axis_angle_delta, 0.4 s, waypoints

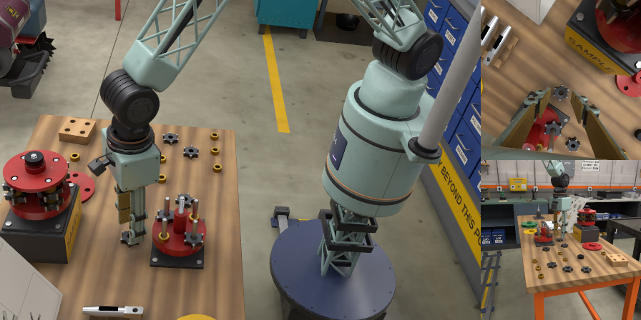R 718 449 54, 0 0 -100, 47 -88 0, 56. Camera 615 1255 924, -11 -77 -63, -99 4 13

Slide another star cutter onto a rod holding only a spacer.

position: 0.1 0.0 -2.6; rotation: 0.08 -1.00 -0.03 0.1
